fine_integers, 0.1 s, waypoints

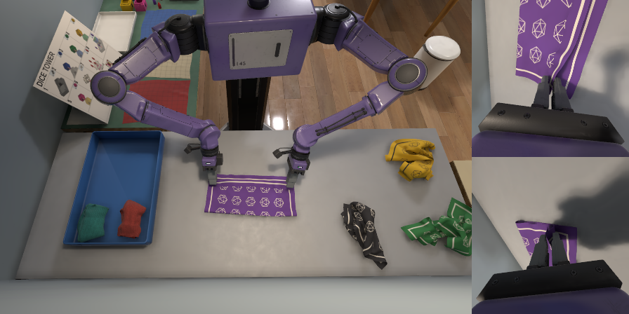R 443 -200 812, 58 -1 -82, -81 13 -57, 12. L 483 104 812, 55 -21 -81, -82 7 -57, 12. Base. Camera 784 -126 1757, -42 2 -91, 9 100 -1
44270,-19954,81217,-17296,19794,-5572,1245,48315,10356,81213,-17992,20681,-7811,1165,0,0,0

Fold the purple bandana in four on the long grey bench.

44469,-19971,81217,-17306,19783,-5559,1845,48514,10339,81213,-17978,20680,-7816,1765,2,0,2
